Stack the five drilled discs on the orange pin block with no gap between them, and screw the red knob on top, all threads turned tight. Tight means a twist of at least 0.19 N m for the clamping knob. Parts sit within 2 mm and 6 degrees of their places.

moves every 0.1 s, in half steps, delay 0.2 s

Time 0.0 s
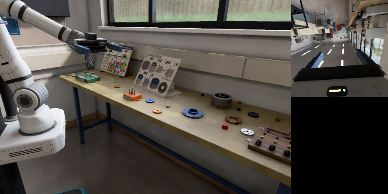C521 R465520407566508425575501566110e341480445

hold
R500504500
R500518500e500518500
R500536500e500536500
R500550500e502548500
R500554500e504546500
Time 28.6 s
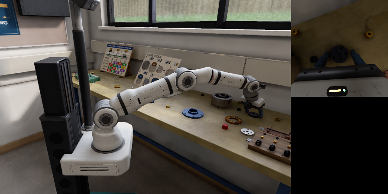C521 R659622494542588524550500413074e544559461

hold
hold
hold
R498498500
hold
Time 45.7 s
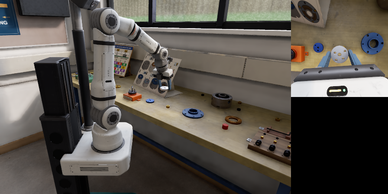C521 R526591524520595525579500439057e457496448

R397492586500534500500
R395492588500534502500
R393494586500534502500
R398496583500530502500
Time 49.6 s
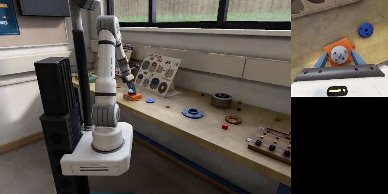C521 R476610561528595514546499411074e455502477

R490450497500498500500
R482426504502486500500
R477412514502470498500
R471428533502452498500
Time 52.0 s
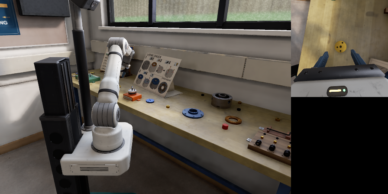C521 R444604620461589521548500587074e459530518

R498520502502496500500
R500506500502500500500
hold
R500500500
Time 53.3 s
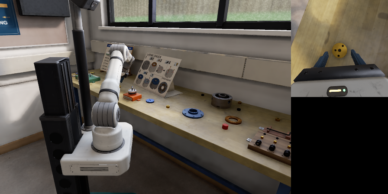C521 R440617623457589517537500593074e459539525

R492514503
hold
hold
hold
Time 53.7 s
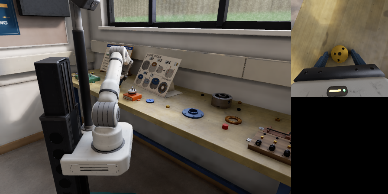C521 R438622624458589517537500593074e458541526

R500498500500500500473
hold
R500500500
hold
hold
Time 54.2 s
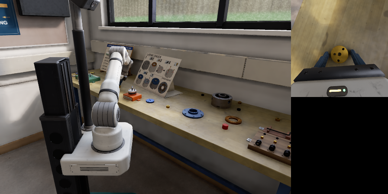C521 R438622625458589517537500593068e458541526

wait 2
R502496500
R502490500
R500470500500504500500
R500450498500510500500
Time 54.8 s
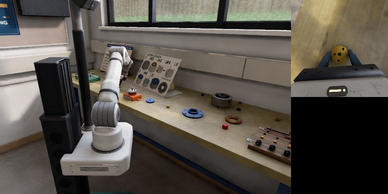C521 R438622625458589517537500593058e458541526

R503432492500524500500
R510428485500540500500
R516430476500554500500
R519438470500560500500
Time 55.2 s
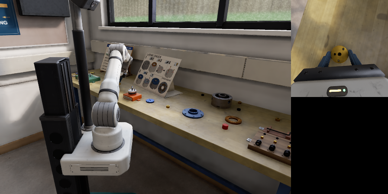C521 R438614624459589520544500590058e457536523

R522446463500562500500
R526452459500562500500
R529458455500562500500
R529462453500562500500
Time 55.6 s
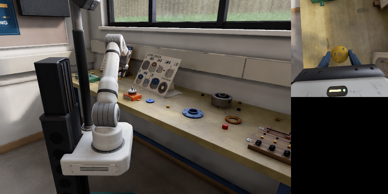C521 R442602619470589534576500565058e455522510

R531466448500564500500
R532470446500564500500
R534476446500564500500
R534480446500562500500
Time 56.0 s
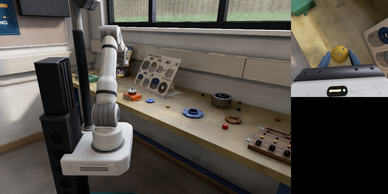C521 R448594609488589544596500527058e453511496

R532482444500564500500
R534482442500564500500
R536484442500564500500
R536488442498564500500
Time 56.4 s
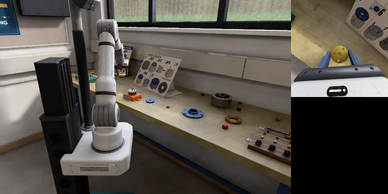C521 R455590598508589545599500484058e452505485

R534492442498564500500
R534492442500564500500
R536492440500564500500
R536492440500564500500
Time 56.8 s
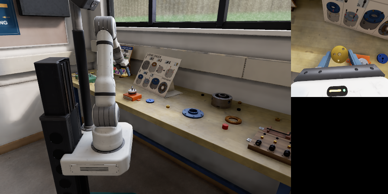C521 R462588587526589537582500443058e451502478

R534496440500564500500
R534498440500562500500
R534500440500560500500
R532504442500554500500
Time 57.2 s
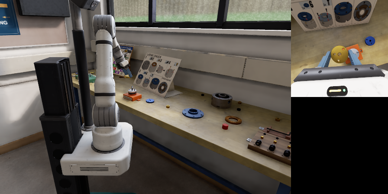C521 R469587575540589523550500413058e451501475

R527516451498540500500
R522526461498524500500
R512524479500512500500
R505514491
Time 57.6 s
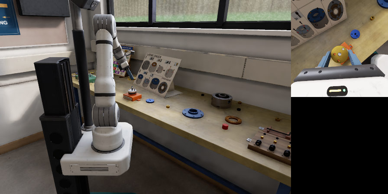C521 R476588564545589507516500401058e452501473

hold
hold
hold
hold
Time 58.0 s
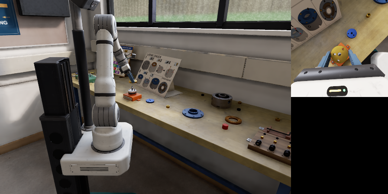C521 R477592561545589505511500401058e452501474

hold
R498502500
R498510500
R494522499
R490532497
R490534499
R496532500
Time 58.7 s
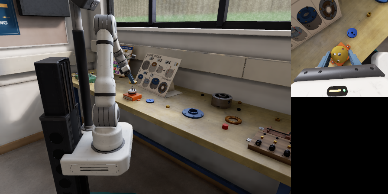C521 R477594561545589505511500401058e452501475

R500528500
R500526498
R498524500
R500526500
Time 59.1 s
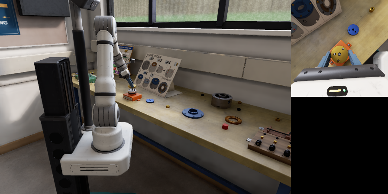C521 R476601561545589505511500401058e451502478

R500520500
R500512500
hold
hold
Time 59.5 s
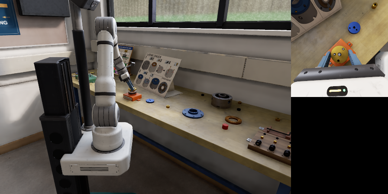C521 R476607561546589505511500401058e451503480

R500500500500500502517
hold
hold
hold
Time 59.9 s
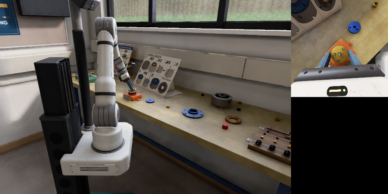C521 R476607561545589504511500401058e451503480

hold
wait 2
R500498498
R498490498
R492474499
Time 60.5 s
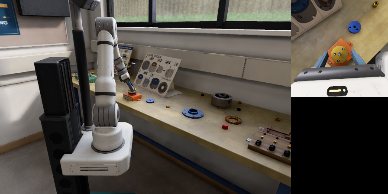C521 R476607561545589505511500401075e451503480

R488456499500496500500
R486440498500482500500
R491434493500466500500
R507442487500452500500
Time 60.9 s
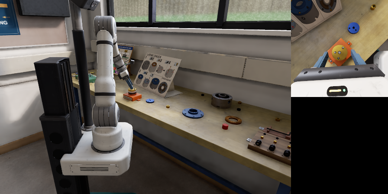C521 R474601560545589505513500401075e451502478

R524458483498444502500
R540478480498440502500
R546490477498438502500
R548500475500440500500
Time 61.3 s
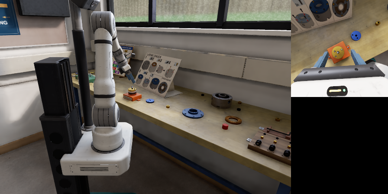C521 R476591558539590520545500411075e452498464

R546502477500442500500
R542504479498446500500
R540506482498450500500
R536508484498454500500
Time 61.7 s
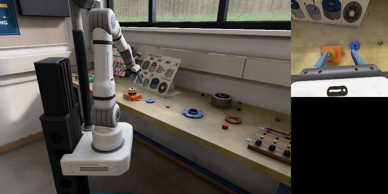C521 R486591553527590534577500437075e454497452

R534508482498456500500
R533508484498456500500
R533510484498454500500
R533514484498454500500
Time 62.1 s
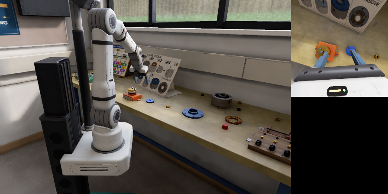C521 R493592550515591540593500464075e455496449

R532518482498452498500
R534522482498448498500
R534528482498444500500
R534536482498440500500
